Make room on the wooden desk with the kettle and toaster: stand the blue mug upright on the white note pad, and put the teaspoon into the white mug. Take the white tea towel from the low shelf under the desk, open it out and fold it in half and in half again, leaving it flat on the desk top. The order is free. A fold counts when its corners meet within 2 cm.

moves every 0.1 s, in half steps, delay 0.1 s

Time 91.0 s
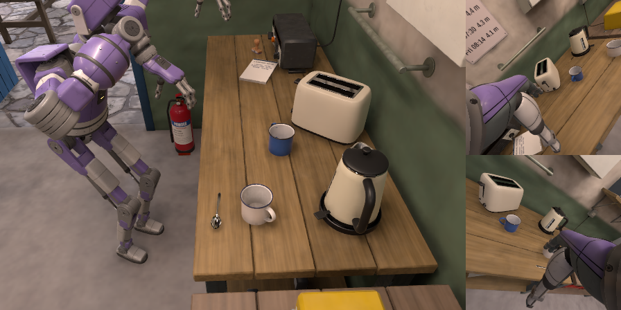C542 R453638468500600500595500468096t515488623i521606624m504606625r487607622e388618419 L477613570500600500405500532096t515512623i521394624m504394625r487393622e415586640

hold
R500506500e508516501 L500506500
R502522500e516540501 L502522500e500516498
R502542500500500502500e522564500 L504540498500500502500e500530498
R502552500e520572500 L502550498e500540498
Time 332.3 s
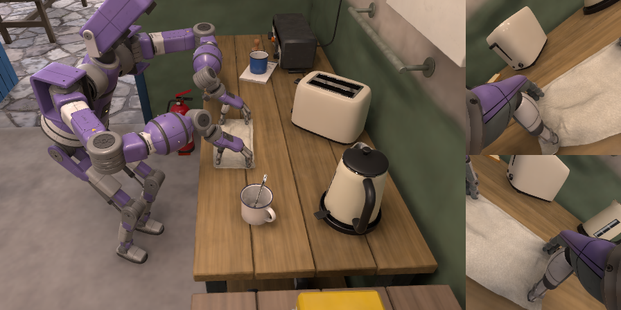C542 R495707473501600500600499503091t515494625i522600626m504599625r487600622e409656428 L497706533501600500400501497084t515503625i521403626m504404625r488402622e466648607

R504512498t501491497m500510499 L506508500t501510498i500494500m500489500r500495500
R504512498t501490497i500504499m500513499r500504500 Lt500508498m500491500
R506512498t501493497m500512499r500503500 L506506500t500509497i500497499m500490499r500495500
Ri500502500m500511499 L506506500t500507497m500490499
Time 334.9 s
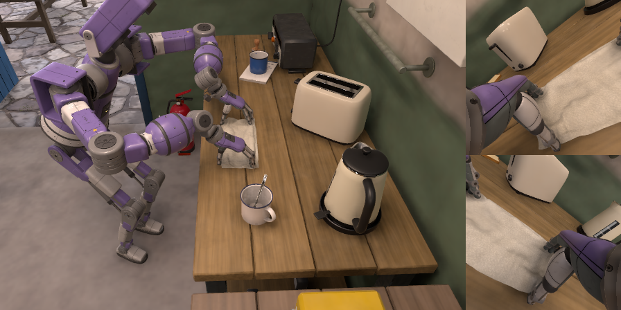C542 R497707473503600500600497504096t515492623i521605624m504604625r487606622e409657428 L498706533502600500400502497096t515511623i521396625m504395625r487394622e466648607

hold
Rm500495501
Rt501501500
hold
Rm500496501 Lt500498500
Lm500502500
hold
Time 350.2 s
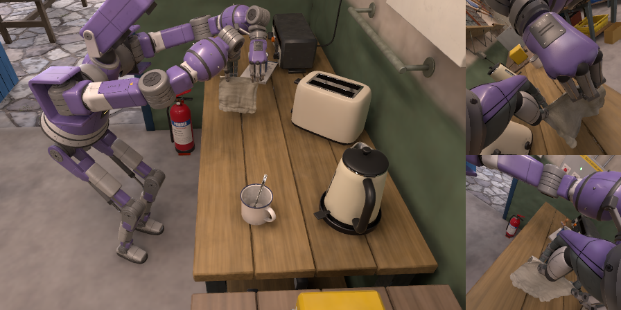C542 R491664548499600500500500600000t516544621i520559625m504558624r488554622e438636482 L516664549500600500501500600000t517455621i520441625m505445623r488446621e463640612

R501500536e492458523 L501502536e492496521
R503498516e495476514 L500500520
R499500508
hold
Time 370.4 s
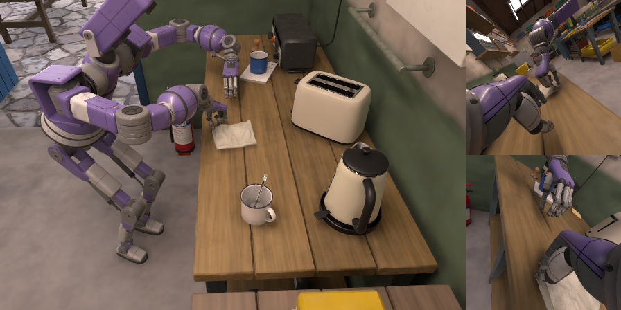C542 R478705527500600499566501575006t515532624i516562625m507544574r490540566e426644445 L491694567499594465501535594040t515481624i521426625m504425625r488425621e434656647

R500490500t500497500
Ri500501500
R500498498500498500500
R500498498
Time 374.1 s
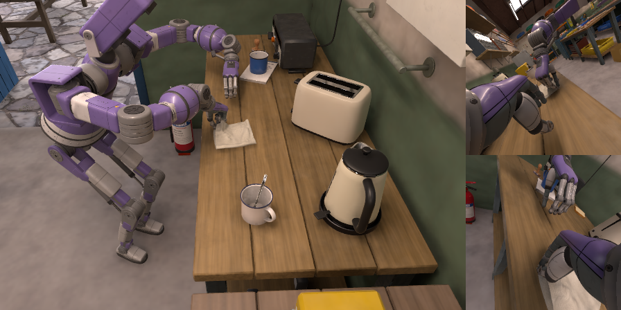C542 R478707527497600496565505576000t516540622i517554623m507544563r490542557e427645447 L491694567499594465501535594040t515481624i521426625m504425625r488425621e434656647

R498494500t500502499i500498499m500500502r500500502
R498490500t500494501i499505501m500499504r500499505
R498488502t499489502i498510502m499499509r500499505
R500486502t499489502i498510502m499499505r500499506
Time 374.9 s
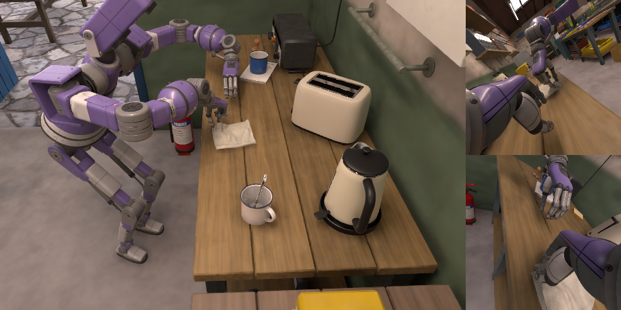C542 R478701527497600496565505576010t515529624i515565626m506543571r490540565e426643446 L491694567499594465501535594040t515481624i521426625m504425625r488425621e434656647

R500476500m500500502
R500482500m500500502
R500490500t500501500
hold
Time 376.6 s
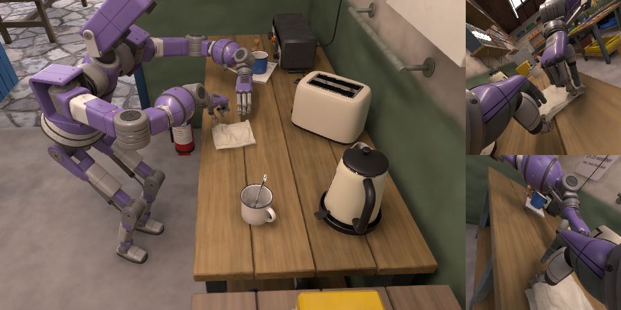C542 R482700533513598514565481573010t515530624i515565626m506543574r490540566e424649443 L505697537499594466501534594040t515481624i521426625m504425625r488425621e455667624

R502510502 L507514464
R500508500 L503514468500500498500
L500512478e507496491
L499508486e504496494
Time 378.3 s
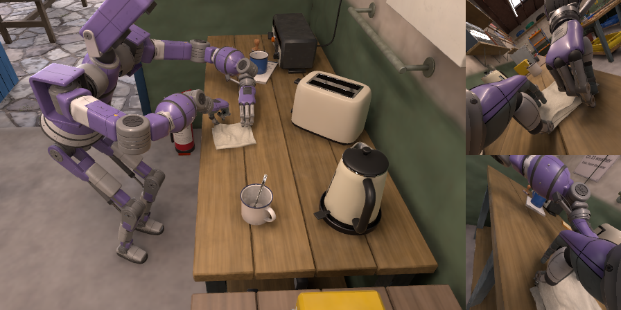C542 R482705534513598515565480573010t515530624i515565626m506543574r490540566e424652443 L506703528500594466501534594040t515481624i521426625m504425625r488425621e458669619

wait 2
R500502500
L500502500
R500504502 L500504500
R500504502 L500506498
R500506500
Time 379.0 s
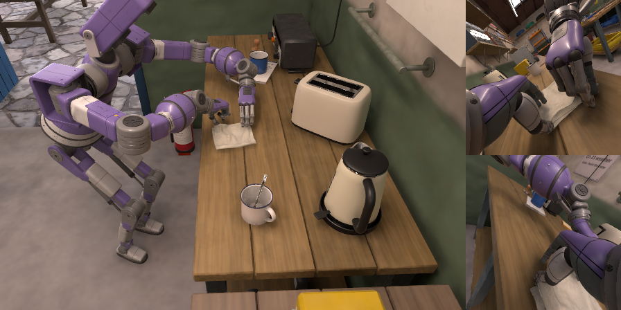C542 R482705534514598515565480573010t515530624i515565626m506543574r490540566e424653443 L506703528500594466501534594040t515480624i521426625m504425625r488425621e458669619

R502506500 L500504498
Rt501499500
hold
L500504500
Lt501501500
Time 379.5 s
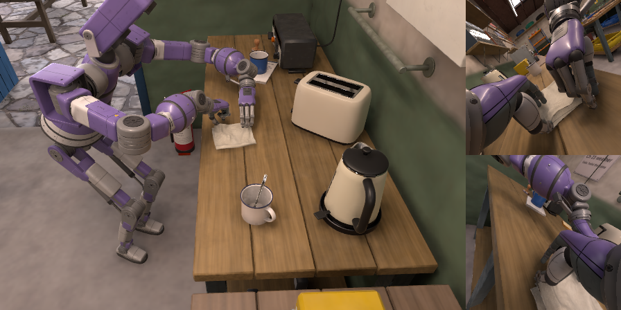C542 R482706534514598515565480573009t515530624i515565626m506543574r490540566e425653444 L506704528500594466501534594039t515480624i521426625m504425625r488425621e458669618

Rt501498501
R500504500 Lt501502500
R498504500
R494506498
R492506497t501497501
R490504499
R490504499 Lt500502501
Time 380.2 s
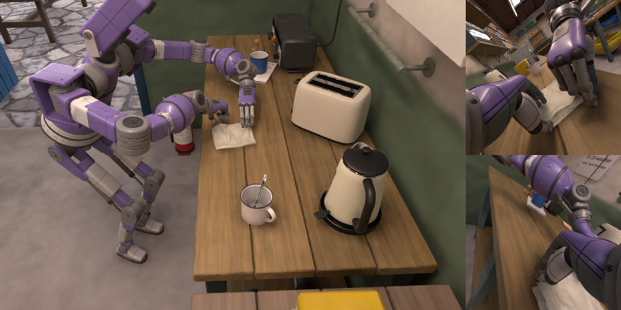C542 R481706534514598515565480573008t515532624i515565626m506543574r490540566e424653443 L506704528500594466501534594039t515480624i521426625m504425625r488425621e458669619

R490506499t501495501 Lt500503501
R492506497
Rt501495501
Rt501494501
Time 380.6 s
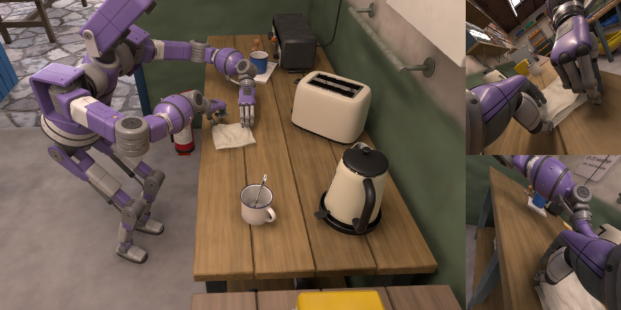C542 R479706534514598515565480573009t515531624i515565626m506543574r490540566e423653442 L506704528500594466501534594040t515480624i521426625m504425625r488425621e458669619

R498506500 Lt501503500
hold
Rt502494501
Rt502493501
R498506498
R494506496
R493506493 Lt500503501
R494508494
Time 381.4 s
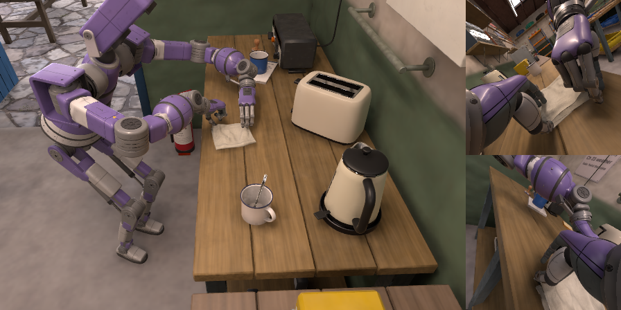C542 R478706533514598515565480573010t516529624i515565626m506543574r490540566e423653442 L506704528500594466501534594040t515480624i521426625m504425625r488425621e458669619

R494508496 Lt500504501
Rt500494502
R498506498 Lt501504500
hold
Rt499493501
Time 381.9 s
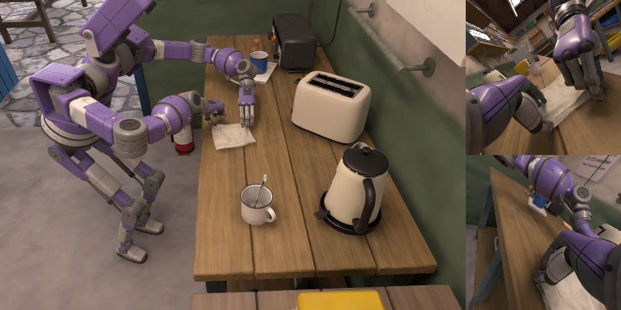C542 R478705533514598515565480573009t516530625i515565626m506543574r490540566e423653441 L506704528500594466501534594040t515481625i521426625m504425625r488425621e458669618

hold
R498506498
R498502498
R500498498
R500492500t499495501
R502482500
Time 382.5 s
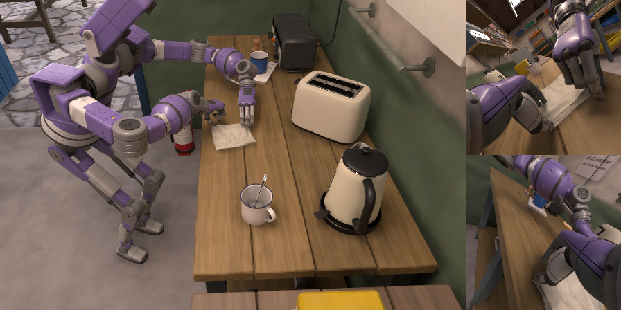C542 R478705532513598515565480573014t515525625i515565626m506543574r490540566e422653441 L506704528500594466501534594040t515481624i521426625m504425625r488425621e458669618

R502472500t500502500 L500500502
R504466500t500505499 L500494504
R504462500 L500486506
R504464500t500504499 L499480512t500501500
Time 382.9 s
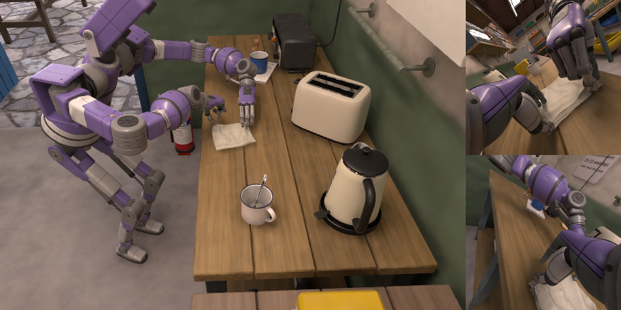C542 R478699533513598515565480573013t515527625i515565626m506543574r490540566e422650441 L506703528500594466501534594043t516483625i521426625m504425625r488425621e458669619

R502472500 L501474518t499498500
R502482500 L500474520t499497500
L499480516
R500498500 L499488512
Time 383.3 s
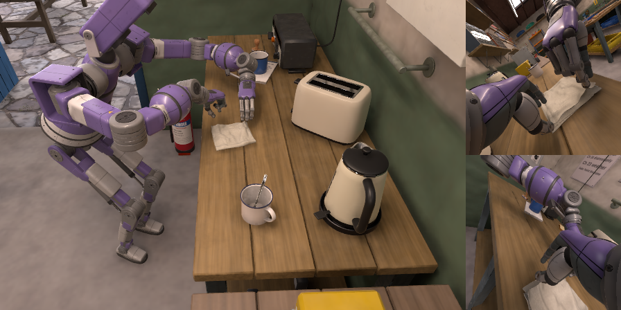C542 R479694533514598515565480573010t515529624i515565626m506543574r490540566e422647441 L506697532500594466501534594041t515481625i521426625m504425625r488425621e457667621

hold
R500500500
hold
hold
R496502494502500498500 L499496510
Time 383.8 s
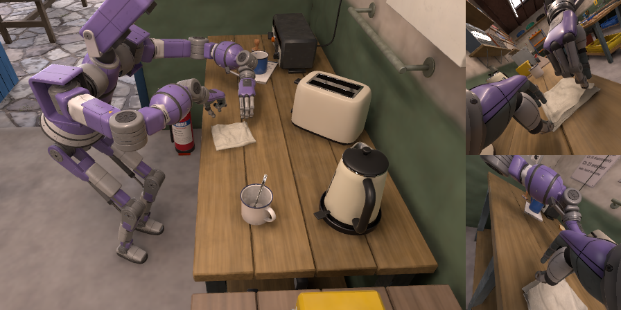C542 R479694532514598515565480573010t515529624i515565626m506543574r490540566e422647441 L506697533500594466501534594040t515481625i521426625m504425625r488425621e457667622

R491504485 L498492524
R486504473504500496500e476502472 L496488544
R479506462506500496500 L495484562
R475506456506500494500 L486486571
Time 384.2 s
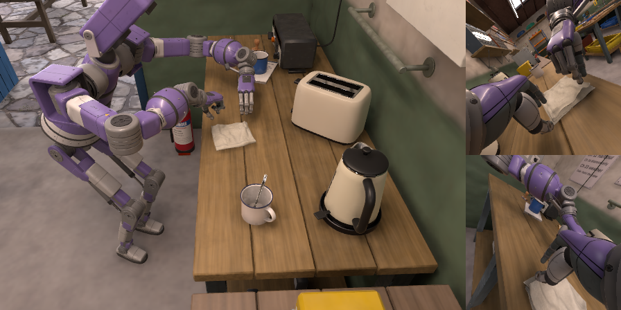C542 R476695527516597518564476573010t515529624i515565626m506543574r490540566e418648435 L506694541500594466501534594040t515481625i521426625m504425625r488425621e453665627

R474508454506500494500 L476488574
R474508452506500494500 L464494579e449474560
R474508452506500494500 L457498583
R476506454506500494500 L454500579
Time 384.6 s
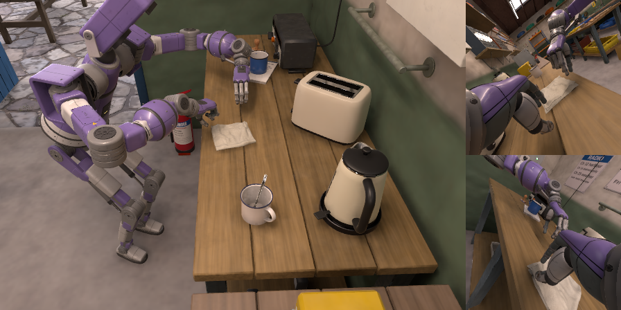C542 R471696519520596522563471572010t515529624i515565626m506543574r490540566e410650428 L500693555500594466501534594040t515481625i521426625m504425625r488425621e446662636

R477508458506500496500 L456502573
R482506468504500496500 L467500556
R488504479 L479500538
R495502490502500500500 L491500517
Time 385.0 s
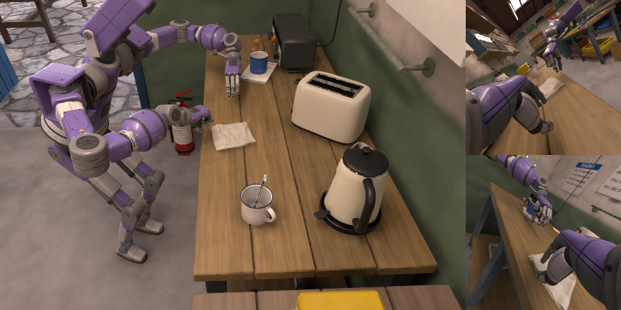C542 R467697511523594525562466570010t515529624i515565626m506543574r490540566e398653421 L492693570500594465501535594040t515481625i521426625m504425625r488425621e433656647

hold
L500500500
hold
hold
Rt515506500i500507501m500500505r500500502
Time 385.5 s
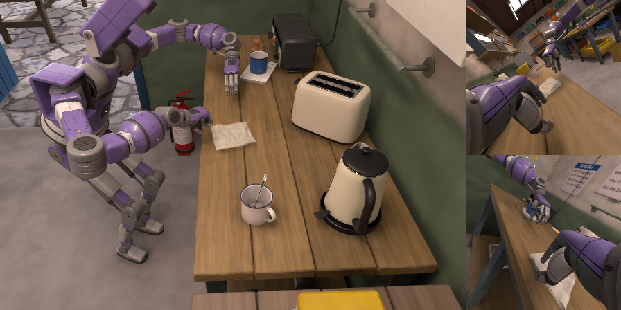C542 R467697511523594526563465570010t515529624i515565626m506543574r490540566e398652421 L492693570500594466501534594040t515481625i521426625m504425625r488425621e433656648

Rt539523492i499536497m498511532r500499516
Rt550541477i502561485m496554551r497525547
Rt537555461i510566474m496597531r493576548
Rt505556455i509542478m500598497r493598520
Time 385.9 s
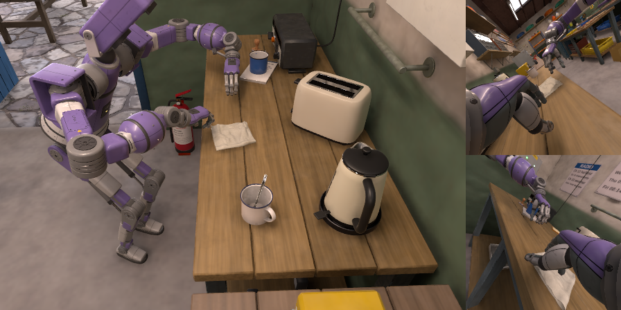C542 R467697511523594526563465570026t567566605i517622615m502591626r487561613e398652421 L492693570500594466501534594040t515481625i521426625m504425625r488425621e433656648

Rt491537469i508517487m502562477r495583485
Rt491517485i504504496
Rt493506496i503504495m501506494
R500502500i502505495
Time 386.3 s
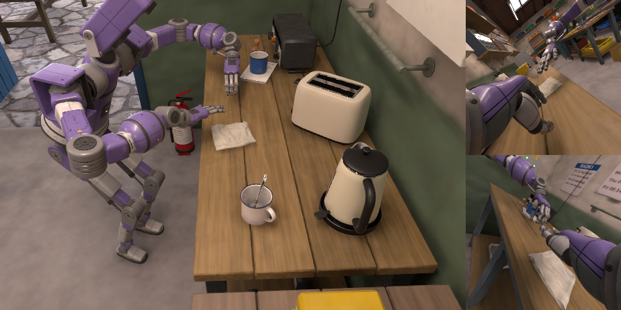C542 R467697511523594526563465570029t560602575i526639602m504652604r482643600e398652421 L492693570500594466501534594040t515481625i521426625m504425625r488425621e433656648

R500512500500500498500t496502500m500501498
R500522502500500494500t498500501r500501499
R502536504501502492500t499500500
R502548506501502490500
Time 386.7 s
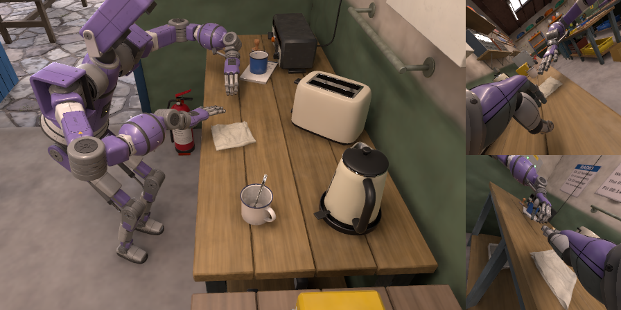C542 R467701511526593526562463570030t555603575i527644597m504653602r482645597e397657421 L492693570500594466501534594040t515481625i521426625m504425625r488425621e433656648

R504554506501502488500
R504552506501502488500e491554507
R502548504501502490500e491546507
R502536502500502494500
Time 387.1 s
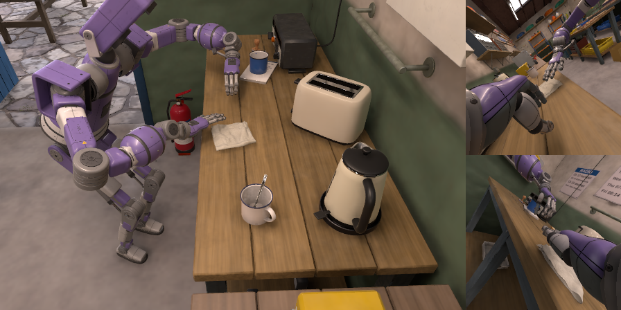C542 R468711512532591526560459569030t555604574i527644597m504654601r482645597e396665422 L492693570500594466501534594040t515481625i521426625m504425625r488425621e433656648

R500528500
R500516500
R500508500
hold
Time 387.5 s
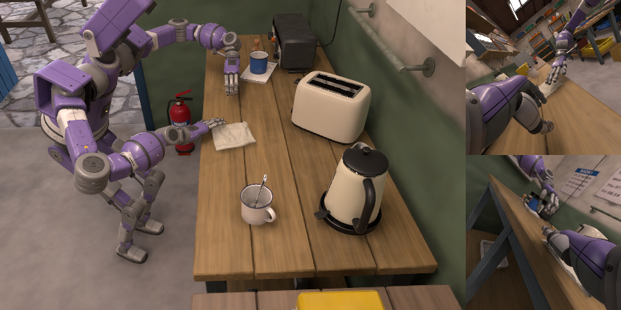C542 R468716512534590526560458568030t555604574i527644597m504654601r482645597e395671423 L492693570500594466501534594040t515481625i521426625m504425625r488425621e433656648

R500500500
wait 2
R500504500
R500510500
R500512500
R500512500
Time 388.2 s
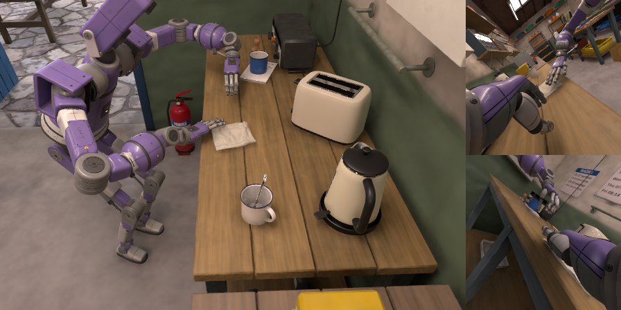C542 R468717512534590526560458568030t555604574i527644597m504654601r482645597e395672423 L492693570500594466501534594040t515481625i521426625m504425625r488425621e433656648

R500510500
R500510500
R500510500
R500512500
